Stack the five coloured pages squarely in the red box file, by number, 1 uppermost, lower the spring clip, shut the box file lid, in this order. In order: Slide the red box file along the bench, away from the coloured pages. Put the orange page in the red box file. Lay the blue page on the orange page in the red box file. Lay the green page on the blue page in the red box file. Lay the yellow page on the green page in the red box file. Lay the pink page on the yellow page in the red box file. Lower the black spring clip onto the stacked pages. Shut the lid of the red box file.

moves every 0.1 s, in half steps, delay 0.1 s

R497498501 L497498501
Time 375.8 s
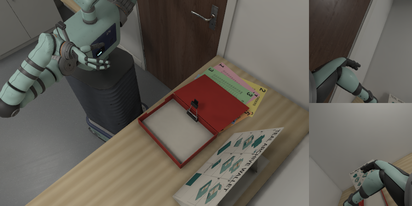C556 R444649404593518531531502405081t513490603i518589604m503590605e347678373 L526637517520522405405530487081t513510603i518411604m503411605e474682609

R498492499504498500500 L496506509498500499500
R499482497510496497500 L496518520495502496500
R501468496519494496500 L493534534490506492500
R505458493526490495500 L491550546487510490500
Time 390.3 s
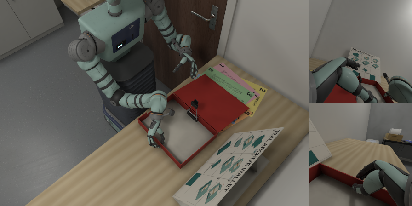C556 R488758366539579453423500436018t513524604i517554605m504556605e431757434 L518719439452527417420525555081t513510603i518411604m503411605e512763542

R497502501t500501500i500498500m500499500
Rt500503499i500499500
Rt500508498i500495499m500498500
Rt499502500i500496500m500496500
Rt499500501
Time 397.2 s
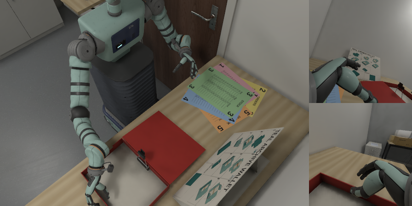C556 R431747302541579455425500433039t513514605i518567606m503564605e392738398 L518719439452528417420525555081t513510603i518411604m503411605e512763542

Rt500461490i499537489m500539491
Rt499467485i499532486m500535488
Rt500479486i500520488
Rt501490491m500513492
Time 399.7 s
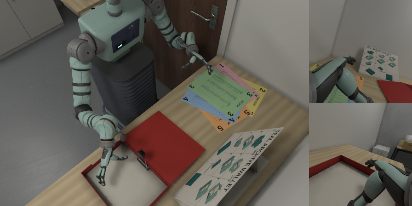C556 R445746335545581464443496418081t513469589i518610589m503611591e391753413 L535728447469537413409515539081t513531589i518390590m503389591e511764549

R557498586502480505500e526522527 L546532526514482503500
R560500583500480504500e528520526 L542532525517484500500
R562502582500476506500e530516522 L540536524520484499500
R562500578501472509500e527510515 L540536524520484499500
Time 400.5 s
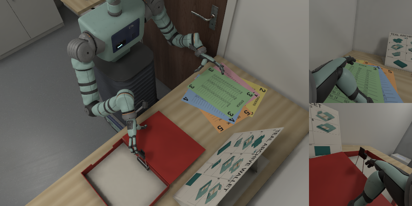C556 R472748370546587483480492402081t513469589i518610589m503611591e403758420 L555745458489560421402507519081t513531589i518390590m503389591e511763554

R575506561504464512500e541494494 L530538522515488499500
R576506559504464512500e543490493 L524532520515490499500
R578506558503464510500e544486491 L518524515511492498500
R583506556503464510500e547482488 L513520511509494499500
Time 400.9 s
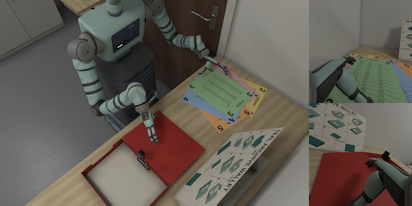C556 R489750384540592496508493401081t513469589i518610589m503611591e412756419 L561754462495568427401505511081t513531589i518390590m503389591e510763555

R584508554503464510500e552478488 L508512507506496500500
R584508554503466510500e554476489
R584508554503466510500 L499498502
R585508552502464511500
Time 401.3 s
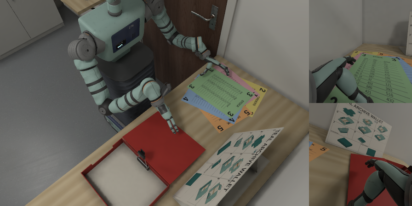C556 R508753397531595507534496406081t513469589i518610589m503611591e424752417 L563757464497571430400505509081t513531589i518390590m503389591e510763555

R587506553501464509500
R586506555501466509500
R582508553503466510500e562454496
R579508550503466510500e556440483
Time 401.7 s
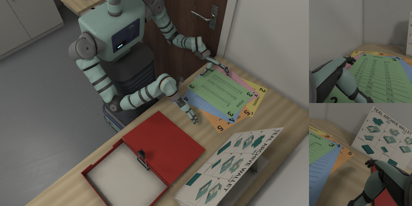C556 R524755408521597514555500417081t513469589i518610589m503611591e435746418 L563757464497571430400505509081t513531589i518390590m503389591e510763555

R566504541502472507500e550442483
R545500528503482503500e536454486
R526498516502490501500e521468489
hold
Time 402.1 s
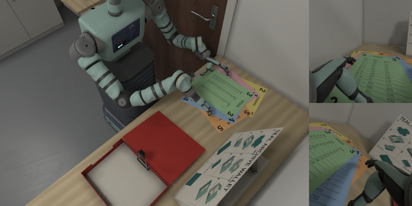C556 R540757418511598518572505430081t513469589i518610589m503611591e447733415 L563757464497571430400505509081t513531589i518390590m503389591e510763555

hold
hold
R498498499
L498496499
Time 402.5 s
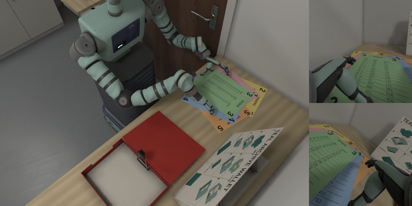C556 R540757418511598519572505431081t513469589i518610589m503611591e447733414 L563757464497571430400505509081t513531589i518390590m503389591e510763555

L497496497
hold
hold
hold
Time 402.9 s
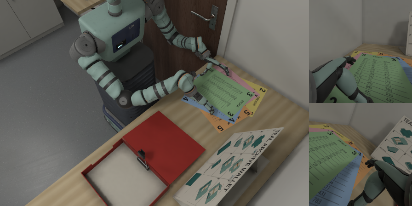C556 R540757418511598519572505431081t513469589i518610589m503611591e447733414 L563757463497571430400505509081t513531589i518390590m503389591e510763555

R496514500500498500500 L497514501
R496532500 L497532503
R496532500 L495532502
R496526500 L496524500
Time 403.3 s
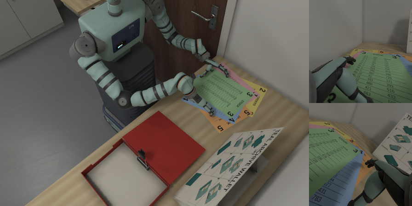C556 R540762418511598519573505432081t513469589i518610589m503611591e446734415 L563762464497571430400505509081t513531589i518390590m503389591e509764556

R496520500 L497520501
R497514501 L497516501
R497506501 L497508501
R498504499m500499501
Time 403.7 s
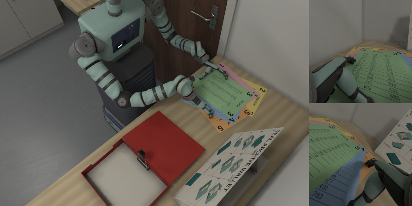C556 R540766418511598518573505432081t513469589i518610589m503612590e445736416 L563766464497571430401505509081t515531589i518390590m505389590e507764558

L499504497t497501499
Rm500498502 Lm497500501
Rm500497502 Lt496501499m496500501
R498500499 L499500497
R496498500 L499498497t495501499
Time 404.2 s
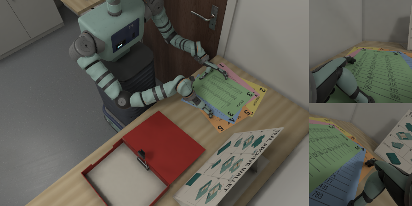C556 R540766418511598518573504431081t513469589i518610589m504612590e445736415 L563766464498571430401505509081t515531589i518390590m505389590e507764557

R483496500 Lm496500501
R467498498m499497503 L498500499500500500500t496501499
R452498496m498496503 Lt496501499m496500501
R446498496
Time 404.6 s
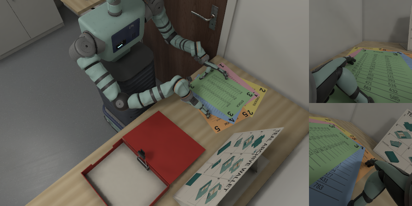C556 R534766417511598518573504432081t513469589i518610589m505611591e439739414 L563765464498571430401505508081t513531589i518390590m504389591e507764557

R446498496
R446500496
R444500495
R446500494 Lm497500500
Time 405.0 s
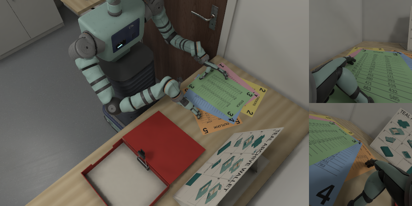C556 R522766417512598518573504432081t513469589i518610589m504610591e429744411 L563765464498571430401505509081t513531589i518390590m503389591e507764557

R455500495m498498501e465506486
R465500497 Lt496502498
R477500498m498498501
R489496500
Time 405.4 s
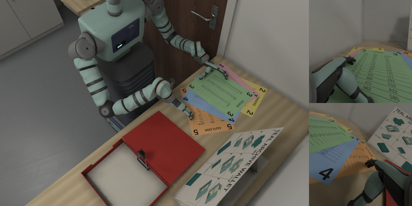C556 R515766416511598518573504432081t513469589i518610589m504611591e423745409 L563765464498571430401505509081t513531589i518390590m503389591e507764557

R497480501
R500462500m498498501 Lm498500500
R500456500m500501499 Lt497502498
R497460501m501502499
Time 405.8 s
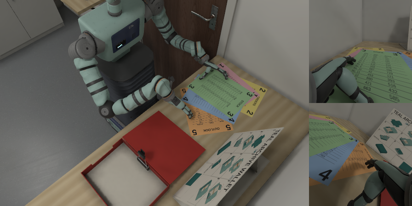C556 R514759416511598519573505431081t513469589i518610589m502609592e425743408 L563765463498571430401505509081t513532589i518390590m503389591e507764557

R497474501
Lm498500500
R500496500
hold
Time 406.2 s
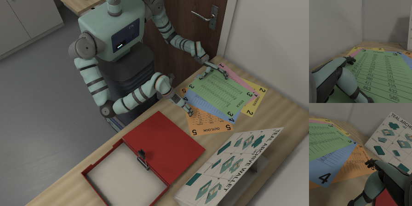C556 R514757416511598519573505432081t513469589i518610589m503610591e426742407 L563765463498571430401505509081t513532589i518390590m503389591e507764557

hold
Lt497501498
R502496501500502500500 L500490500
R508496497498506499500 L501472498
R516496493496510499500 L514462482503494497500t499501499m500501500
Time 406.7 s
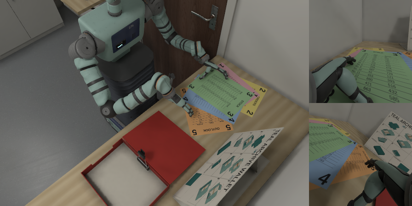C556 R515756415511598518571505430081t513469589i518610589m503611591e427742408 L563763463498571430400505509081t511531589i518390590m501389591e508764556

R518496492496514499500 L537466454513484494500t502500500m502500500e536492419
R521496489496516499500 L557476436518480492500
R527498485495518496500 L567482432518480492500
R532498484495518496500 L570486437510478495500
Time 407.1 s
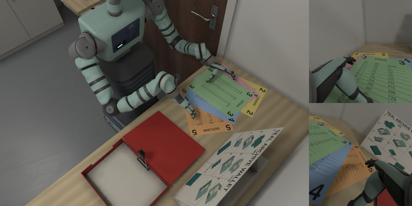C556 R521756412514598514562502422081t513469589i518610589m503611591e432741410 L575758451509579439400509496081t512531589i518390590m503389591e516761536

R535500481495518496500 L568490447494474500500e530470428
R537502482497518497500 L566492453482472502500e524472443
R533502483499516497500 L565492454478472500500e522470444
R525502486499514497500 L558494460480476501500
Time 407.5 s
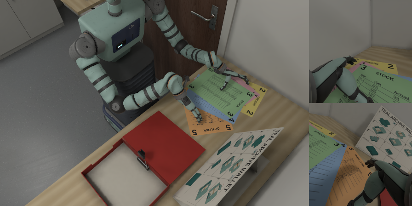C556 R529757408518598510552499414081t513469589i518610589m503611591e439738412 L591757440521573435403507476081t513531589i518390590m503389591e522754522

R518502488499512497500 L544494470487484501500
R511500494 L525494484492490499500
R503498499498502499500 L508496495
L500496500498498499500
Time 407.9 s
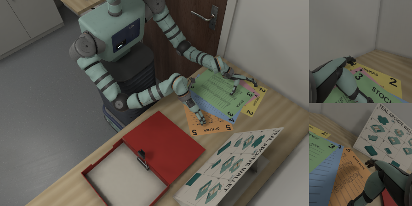C556 R533758406519598508547499412081t513469589i518610589m503611591e441737413 L598756435526569432405504468081t513531589i518390590m503389591e524751517

hold
hold
R498510499 L497512501
R498522499 L499526502
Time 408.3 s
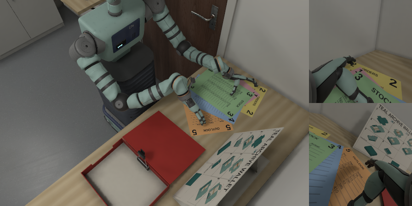C556 R533759406519598508546498411081t513469589i518610589m503611591e441737413 L598758435527568432406504467081t513531589i518390590m503389591e524751517

R498524499 L500530500
R497520501 L498528499
R497518501 L497522501
R497518501 L497516503
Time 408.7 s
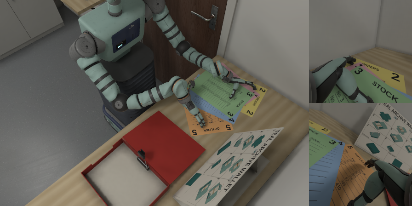C556 R533764406519598508547498411081t513469589i518610589m503611591e440738414 L598764435527568432406504467081t513531589i518390590m503389591e523752518

R497516501 L497508501
R497512501
R497506501500496500500
R496504500502492501500 L500500500
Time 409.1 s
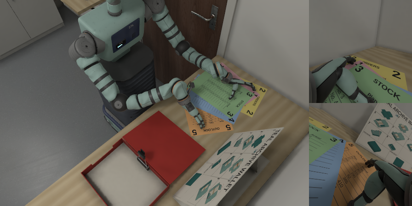C556 R532767406519598508548498412081t514469589i518610589m503611590e440739414 L598765435527568432406504467081t514531589i518390590m505389590e523752518

R493504502502488501500m501499500 Lm498501501
R490504505500484500500t498500500m501499501e484496481
R490502505500478500500t497500500 Lt498500501
R488502504502474501500
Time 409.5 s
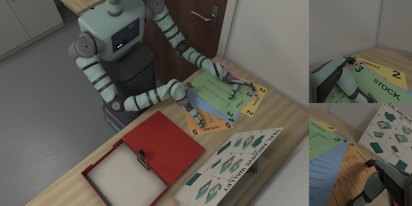C556 R531767407518598510557498418081t515469588i518610589m503612590e436738410 L598765435527568432406504467081t514532589i518390590m504389591e523752518

R483502504502474501500t496500500m501498501 Lt497500501m497501501
R483502506501474498500t496500500m500498502 Lt497499500
R484502507500472500500m500497502 Lt496499500
R483502506500472500500t496500501 Lt495499500
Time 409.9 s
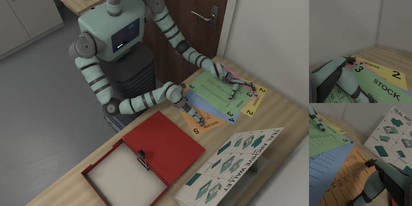C556 R528767408516598513572498431081t514468588i518610589m504612590e431738406 L598765435527568432406504467081t513532589i518390590m504389591e523752518

R483504506500472500500m500497502 Lt497499500
R485504505500472500500
R483504504500474500500t493501500
R483504506500474500500t494501500
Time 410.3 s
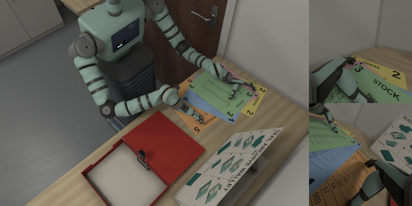C556 R525767409513598516583498444081t514468589i518610589m504611590e427737404 L598765435527568432406504467081t513531589i518390590m504389591e523752518

R483504504501474498500t494501500m500497502
R485504505501474498500t494501499 Lt497500500
R488504504500478500500 Lm497502501
R490504503500482500500t497501499
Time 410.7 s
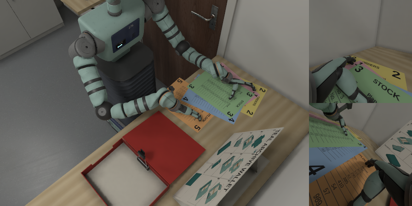C556 R522767410510598518592498461081t511469589i518610589m504612590e423736401 L598765435527568432406505467081t513531589i518390590m504389591e523752518

R492504503500486500500t499501500
R494504504500490500500m500496502 L499502502
R495504502500494500500t500501501m500495503
R497500503
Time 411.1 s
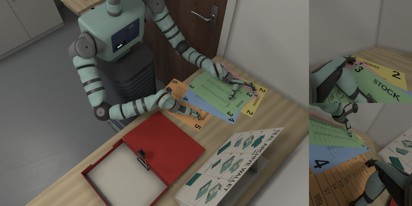C556 R521767410508598519595498469081t511469588i518610589m504612590e422735399 L598765435527568432406505467081t513531588i518390590m503389591e523752518

R497484501t500501501m500495503 Lt497499501
R497464501
R499454502t502500500m500499500
R501458503t502499500m500503498 Lt496499500
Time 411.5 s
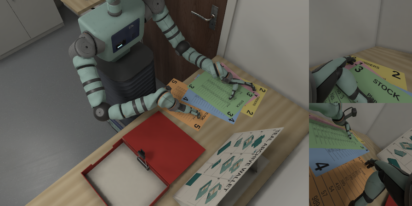C556 R520761410508598519595498469081t511470589i518610589m504607593e422732398 L598765435527568432406505468081t513531589i518390590m503389591e523752518

R499472502
hold
hold
Lm498503501
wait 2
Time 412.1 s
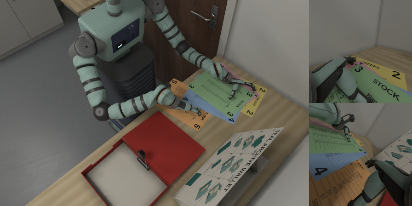C556 R520758410508598519595498469081t513469589i518610589m504610591e423730397 L598765435527568432406504467081t513531588i518390590m504389590e523752518

R501498503 Lt496499501
Lm497503502
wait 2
Ri499499501m500499501
Rt500504504i498495505m499483506
Rt501510509i497488510m500453503 Lt497500501
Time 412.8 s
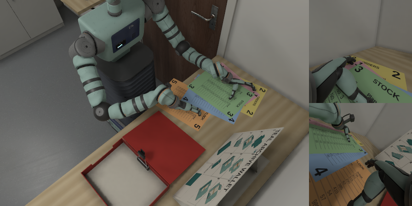C556 R520758410508598519595498469081t513469590i517608591m503606593e423730397 L598765435527568432406504467081t513531589i518390590m503389590e523752518

Rt501516512i496481513m501435481
Rt501515510i497486509m502448467
Rt500512506i498490505m501474472 Lm498503502
Rm501493487 Lt495499500
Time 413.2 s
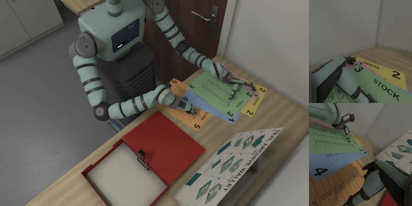C556 R520758410508598519595498469066t514487602i513591603m505539568e423731397 L598765435527568432406504468081t513532589i518390590m503389591e523752518

Rt499503501m500498495
Rm500499497
R496496505499502497500t500501501i500498501 Lt496499500
R491494512493504495500
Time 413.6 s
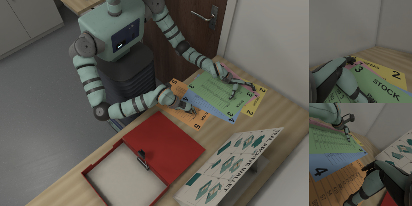C556 R520758410509598519595497469061t513489603i513589604m505537563e422731397 L598765435527568432406504467081t513531589i518390590m503389591e523752518

R481492521488508491500i500499500
R474488528484512487500t500508502i500493502m500500499
R470488533481516484500t500503501i500496501m501500500
R470488538479516483500t500504501i500496501 Lm497503502
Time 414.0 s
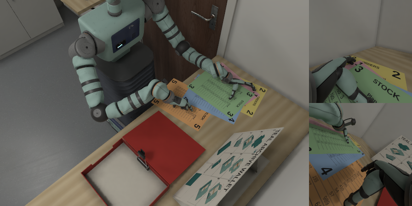C556 R515756415519598506591484461053t513495605i513583605m505537562e417736398 L598765435527568432406504467081t513531589i518390590m504389591e523752518

R470486538479516483500t500508502i500491502m500500499
R470486538481516484500t500501500i500499500m499500500
R470490540481512482500t500502499i500498499e486534525
R469490542480510479500m500500501e482532525 Lm497504502
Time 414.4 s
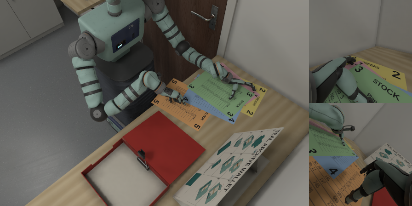C556 R510754422531595490584468455047t513498606i513579606m505536562e415742403 L598765435527568432406505467081t513531589i518390590m503389591e523752518

R468488543481508478500t500503499i500498499
R467488545481508478500t500503500i500496500
R467492545481508478500t500505500i500495500
R469492546482508476500t500505500i500495500
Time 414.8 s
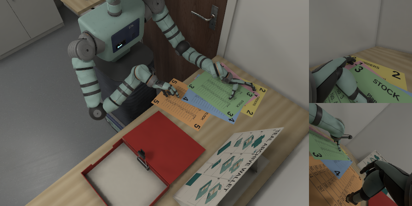C556 R502751432547584473572446457041t513502605i513575605m505536563e409752412 L598765435527568432406505467081t513531589i518390590m503389591e523752518

R470492544482508476500i500495500e485524527
R470494544481508478500t500504500i500495500e491518524 Lm498504502
R473498543481508478500i500495500e490518526
R473504541481508478500t500504500i500495500e487518527
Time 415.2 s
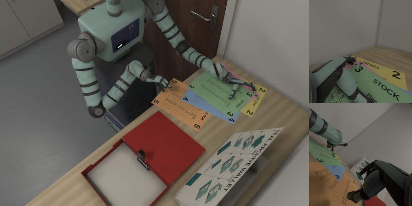C556 R497750440557572460560430461034t513506605i513569605m505537563e406756416 L598765435527568432406505467081t513531589i518390590m503389591e523752518

R473516541481508478500t500508500i500495500e487518527
R473526543482508476500t500502500i500497500e487518529
R473538543483508476500t500509499i500489498m500500498e485518533
R475552542483508478500t500501500i500498500m500500499e485518537
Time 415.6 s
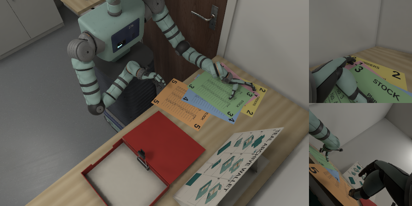C556 R490755451567552446541414469024t513512604i513562605m505537562e402761425 L598765435527568432406505467081t513531589i518390590m503389591e523752518

R481554533484506481500t500504500i500497500e489516534 Lt496500500
R486542525488504487500t500504500m500500501e492514527
R490526513492502493500
R495510507t500502500i500498500
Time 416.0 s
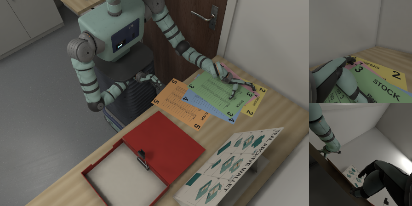C556 R487764456570539440531408476019t513517604i513560605m505536562e400764431 L598765435527568432406505467081t513532589i518390590m504389591e523752518

Rt500509498i501491498m500500499
R500498500t500501500i499500500m500501500
Rt500504500i500497500m500501500
Rt499498501i499504501m500500501
hold
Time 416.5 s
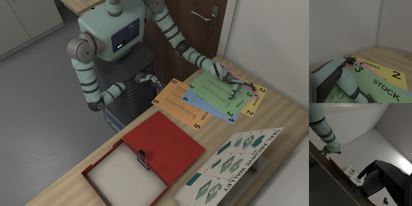C556 R487765456570538439530408477012t513522604i513556605m505537562e400764432 L598765435527568432406505467081t513532589i518390590m504389591e523752518

R501498498
Rt500499500
Lt496499501
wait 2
R508496490t500501500i500499500 Lt496499500
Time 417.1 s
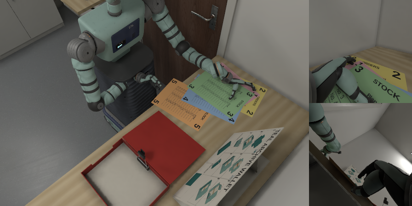C556 R487765456570538439530408477015t513520604i513558605m505537563e400764431 L598765435527568432406504467081t513531589i518390590m504389591e523752518

R520496482t500502500i500498500 Lm497503501
R525498480t500504499i500497499m500500499
R525498480t500502500i500499500m500500499
R522498481t500502500i500498500
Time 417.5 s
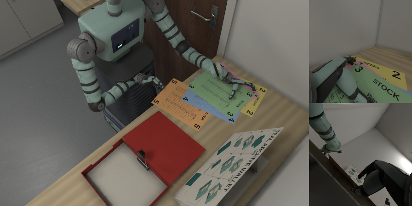C556 R490765452570538439530408477012t513522604i513557605m505537562e402763430 L598765435527568432406504467081t513531589i518390590m503389591e523752518

R519498484t500502500i500497500m500500498 Lm497503502
R510496491501502498500t500500501i500499500m500500501
Rt500502500i500498500m500500501e508498497
R499498502500500500500t500499500i500501500
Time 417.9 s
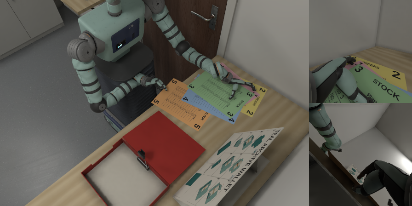C556 R495765449570538439530407476009t513524605i513555605m505536561e405763428 L598765435527568432406505467081t513531589i518390590m503389591e523752518

Rt500503500i500499500
Rt500505500i500496500
Ri500497500
Rt500505500i500496500
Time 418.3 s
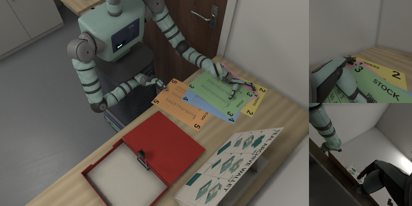C556 R495765449570538439530407476006t513526605i513554605m505536562e405762428 L598765435527568432406505467081t513531589i518390590m503389591e523752518

Rt500505500i501496500
hold
Rt500505500i501496500 Lt497499501
Rt500505500i500496500
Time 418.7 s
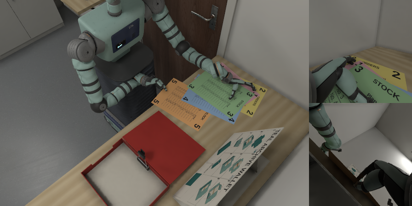C556 R495765449570538439530407476000t513532605i514548605m505536562e405762428 L598765435527568432406505467081t513531589i518390590m503389591e523752518

Rt500505500i500496500
Rt500506500i500495500
Rt500507499i501494499
Ri501492498 Lt497500500
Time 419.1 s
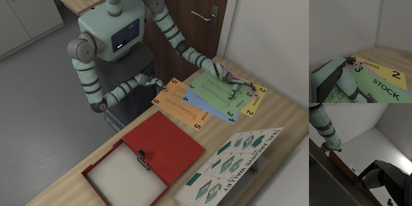C556 R495765449570538439530407476000t512534606i513547606m505536562e405762428 L598765435527568432406505468081t513531589i518390590m503389591e523752518

Rt501509498i501493498
Rt501511497i501491497m500500498
Rm500500497
hold
Rm500500497 Lt496499500
Lm498503502
hold
